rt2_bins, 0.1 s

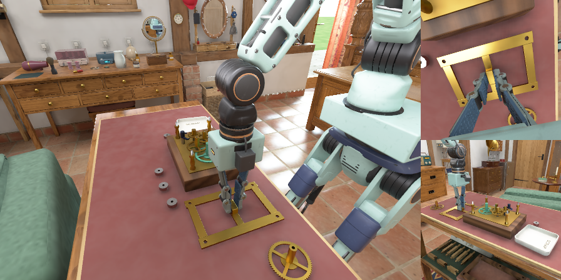R 503 76 43, 0 1 -100, -100 -1 0, 15. Base. Camera 673 398 428, -29 -81 -52, -94 35 -1

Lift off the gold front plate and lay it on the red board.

0 128 128 128 128 128 128 200 128 128 128
